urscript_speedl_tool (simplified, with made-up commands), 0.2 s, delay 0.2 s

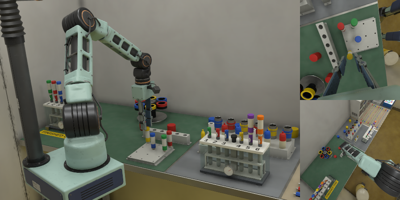R -67 670 1659, 0 100 -1, -52 -1 -85, 32. Base. Camera 1640, -2 32 95, 100 7 0

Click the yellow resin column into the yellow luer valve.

speedl(in_tool([0.001, -0.002, 0.024, 0.00, 0.00, 0.00]), a=5)
rq_move(195)
set_base([0.000, 0.000, 0.00])
